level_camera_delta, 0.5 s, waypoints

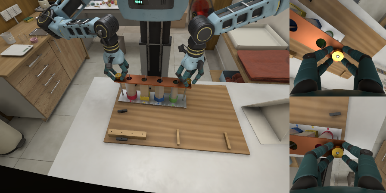R -142 444 512, 0 100 0, -100 0 4, 20, tips 19 -18 131, 19 19 131, -19 18 131, -19 -18 131. L 171 443 463, 0 100 0, 90 0 43, 21, tips 19 18 131, 19 -19 131, -19 -20 132, -19 18 131. Base. Camera 608, -3 76 65, 100 4 0

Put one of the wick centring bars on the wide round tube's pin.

R501463482500467500499t500500500i500499500r500500500 L541467480500476500498t500499500i500500500m500501500r500500500 B500500500
